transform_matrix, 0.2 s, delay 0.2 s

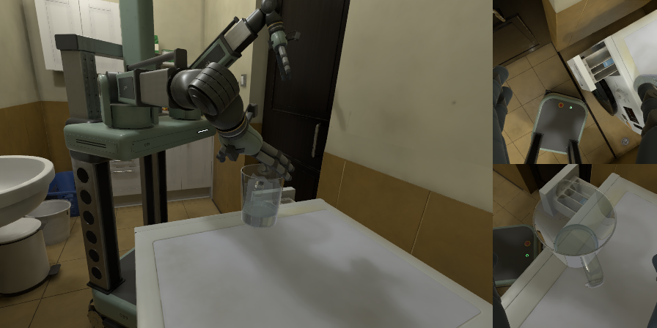R 569 -311 179, 5 73 -68, 100 -7 0, 126, tips 0 -87 138, 12 86 140, -12 86 140. L 520 147 423, 36 -2 -93, 24 -96 12, 126, tips 0 75 145, 12 -74 147, -12 -74 147. Camera 744 -829 350, -33 90 -29, 93 37 7
right matrix: 0.050 0.997 0.054 0.569 0.682 -0.074 0.727 -0.311 0.729 0.001 -0.684 0.179; gripper: 0.126; thumb: 0.000 -0.087 0.138; index: 0.012 0.086 0.140; middle: -0.012 0.086 0.140
left matrix: 0.902 0.237 0.360 0.520 0.262 -0.965 -0.024 0.147 0.342 0.116 -0.933 0.423; gripper: 0.126; thumb: 0.000 0.075 0.145; index: 0.012 -0.074 0.147; middle: -0.012 -0.074 0.147

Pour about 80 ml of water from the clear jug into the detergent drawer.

right matrix: 0.051 0.997 0.056 0.573 0.683 -0.076 0.726 -0.266 0.728 0.001 -0.685 0.136
left matrix: 0.902 0.237 0.360 0.520 0.263 -0.965 -0.024 0.147 0.342 0.116 -0.933 0.423
